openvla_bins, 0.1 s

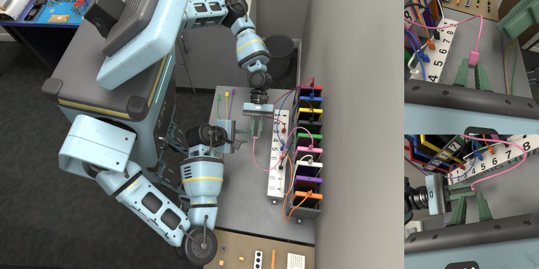R 149 8 970, 74 1 67, -4 100 4, 22. L 205 4 1036, -9 99 5, -97 -10 23, 14. Base. Camera 1025, -16 -47 -87

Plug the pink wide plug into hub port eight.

133 129 137 129 128 129 51 128 128 128 128 128 128 1 128 128 128
